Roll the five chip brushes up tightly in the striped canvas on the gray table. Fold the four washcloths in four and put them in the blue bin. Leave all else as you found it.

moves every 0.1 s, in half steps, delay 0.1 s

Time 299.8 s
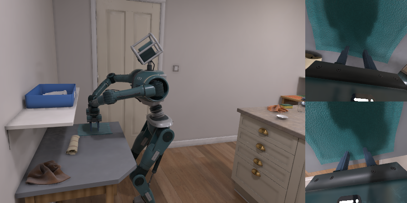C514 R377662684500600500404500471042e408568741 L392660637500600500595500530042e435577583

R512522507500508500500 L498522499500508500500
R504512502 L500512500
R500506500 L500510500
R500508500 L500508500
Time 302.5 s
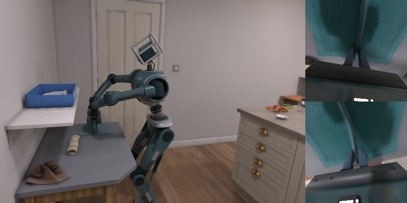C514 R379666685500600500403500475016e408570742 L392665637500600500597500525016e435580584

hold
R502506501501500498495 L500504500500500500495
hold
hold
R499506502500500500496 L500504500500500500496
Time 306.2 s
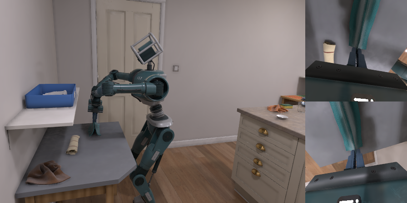C514 R381640680487599497404487475004e412561748 L394638631487599496596513526004e435562573

R512454446493498521500 L514454447493498521500
R515476435495498517500e474486465 L517476435495496517500
R514492426496496516500 L519492425496496516500
R513496423496496516500 L518498423496496516500
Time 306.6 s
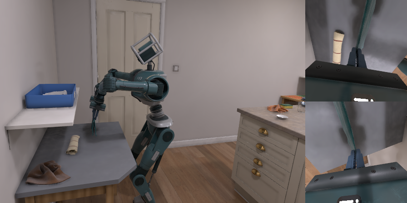C514 R383632667473596492408472474004e410558745 L397630619473596492592528527004e439553561

R515496424496496516500 L519496424494498515500e536482441
R515494424496498516500 L519496424494498515500e539482445
R514498432495498513500 L516498431495496513500e536488452
R510506446495498511500 L512506446495496511500
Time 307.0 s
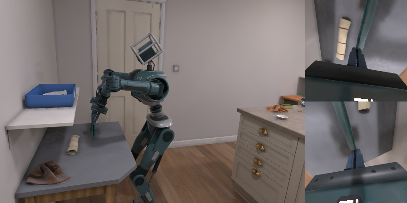C514 R386631651463592489412461473004e402558731 L401630603463592488588539527004e447549548

R505512458498498510500 L510510456496498509500
R504512460498496510500 L508512460496498509500
R505516467497498507500 L507514468497498507500
R504520484498500506500 L505520483498498506500
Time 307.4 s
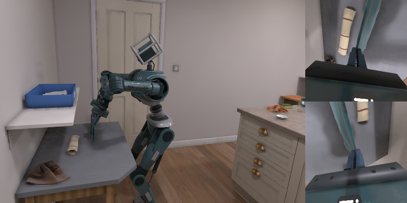C514 R388633641456589486416454472004e398560720 L403632593457589485584546528004e453550541

R503524497498500504500 L504524495498498506500
R503526499498500506500 L503526497498500506500
R506524501 L509524499
R517518505 L518518503499500502500
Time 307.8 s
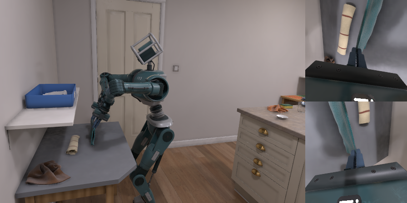C514 R388638640453587484417451473004e397564718 L404637592454587484583549527004e453553539

R524514510e500502496 L525512508
R526512511e500502496 L527512509e497508501
R528516510 L530518511e494506504
R538526514 L536526513
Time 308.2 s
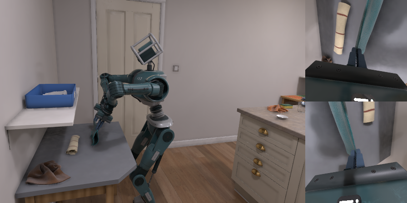C514 R393641641453587484417450473004e397566717 L409640594453587484582550528004e453556540

R541532515 L539532515
R541534515 L541532515
R539536515 L542534514
R541536515 L542536514
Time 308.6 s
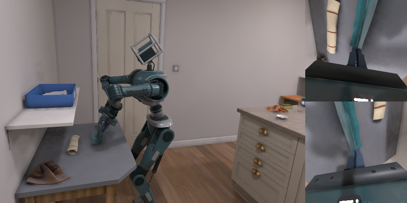C514 R402648644453587484417451473004e398571717 L418647597453587484582550527004e451561541

R541536515 L543536516
R541538515 L541538515
R538534514 L538534514
R529526513 L530526511
